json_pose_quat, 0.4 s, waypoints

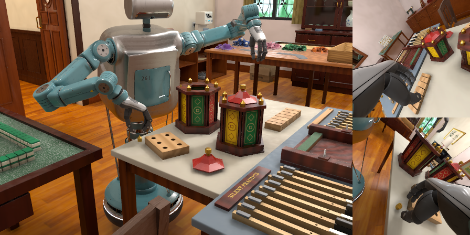R 422 -240 60, 0 1 -100, 34 94 1, 36, tips 15 22 124, 24 72 125, 6 72 125. L 483 357 282, 0 0 -100, -97 26 0, 32, tips 15 -23 124, 24 -71 125, 7 -71 125. Base. Camera 1496 -813 544, -77 54 -34, 58 81 -1
{"right": {"position": [0.422, -0.240, 0.060], "rotation": [0.000, 0.171, 0.985, 0.003], "gripper": 0.036, "thumb": [0.015, 0.022, 0.124], "index": [0.024, 0.072, 0.125], "middle": [0.006, 0.072, 0.125]}, "left": {"position": [0.483, 0.357, 0.282], "rotation": [0.002, 0.608, -0.794, 0.000], "gripper": 0.032, "thumb": [0.015, -0.023, 0.124], "index": [0.024, -0.071, 0.125], "middle": [0.007, -0.071, 0.125]}, "base": [0.000, 0.000, 0.000]}

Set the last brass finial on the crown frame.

{"right": {"position": [0.418, -0.232, 0.046], "rotation": [0.000, 0.129, 0.992, 0.002]}, "left": {"rotation": [0.002, 0.608, -0.794, -0.002], "thumb": [0.015, -0.023, 0.125], "middle": [0.006, -0.071, 0.125]}}
